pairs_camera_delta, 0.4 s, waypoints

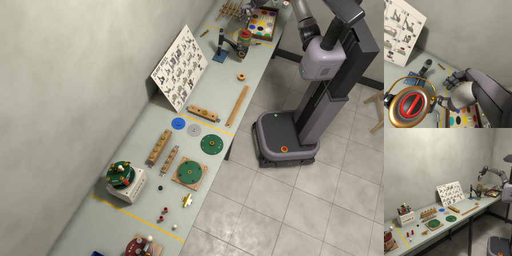R 298 -613 1754, 0 65 76, -66 -57 49, 25, tips 13 22 104, 20 60 105, 5 60 105, -8 34 54. Base. Camera 1515, 0 -50 -87

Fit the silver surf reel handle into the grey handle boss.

position x=+27 y=-30 z=+2 rotation rx=-12.8 ry=-14.9 rz=-22.0 grip=+9 thumb thumb_x=+0 thumb_y=-7 thumb_z=+2 index index_x=+0 index_y=+3 index_z=+1 middle middle_x=+0 middle_y=+3 middle_z=+1 ring ring_x=+0 ring_y=+0 ring_z=+1 | base forward=+0 left=+0 turn_left=+0.0
